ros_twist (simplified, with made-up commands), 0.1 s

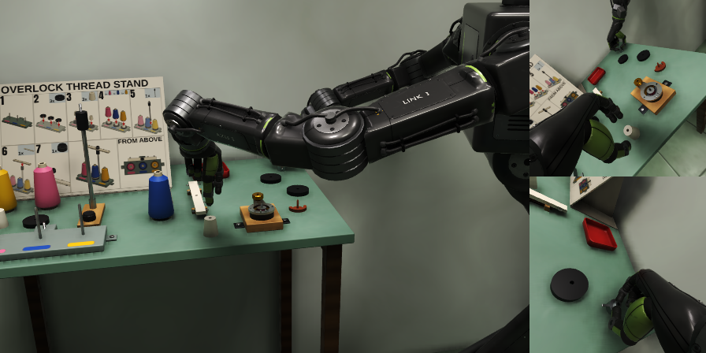R 516 -358 811, 9 -2 -100, 96 -25 9, 1, tips 18 34 106, 19 56 108, 6 43 70, -10 40 62, -21 40 56. L 591 91 901, -1 -1 -100, -9 100 -1, 41, tips 15 -19 124, 23 -75 125, 6 -75 126, -10 -40 66, -21 -39 59. Base. Camera 285 1137 1332, 17 -92 -34, -98 -18 -1

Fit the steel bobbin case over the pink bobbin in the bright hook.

right_twist: {linear: {x: 0.000, y: 0.000, z: 0.000}, angular: {x: 0.00, y: 0.00, z: 0.00}}
right_gripper: {position: 0.000}
right_thumb: {thumb_x: 0.000, thumb_y: 0.000, thumb_z: 0.000}
right_index: {index_x: 0.000, index_y: 0.000, index_z: 0.000}
right_middle: {middle_x: 0.000, middle_y: 0.000, middle_z: -0.017}
right_ring: {ring_x: 0.001, ring_y: 0.000, ring_z: -0.016}
right_little: {little_x: 0.000, little_y: 0.000, little_z: 0.000}
left_twist: {linear: {x: 0.000, y: 0.000, z: 0.000}, angular: {x: 0.00, y: 0.00, z: 0.00}}
left_gripper: {position: 0.041}
left_thumb: {thumb_x: 0.000, thumb_y: 0.000, thumb_z: 0.000}
left_index: {index_x: 0.000, index_y: 0.000, index_z: 0.000}
left_middle: {middle_x: 0.000, middle_y: 0.000, middle_z: 0.000}
left_ring: {ring_x: 0.000, ring_y: 0.000, ring_z: 0.000}
left_little: {little_x: 0.000, little_y: 0.000, little_z: 0.000}
cmd_vel: {linear: {x: 0.000, y: 0.000}, angular: {z: 0.00}}
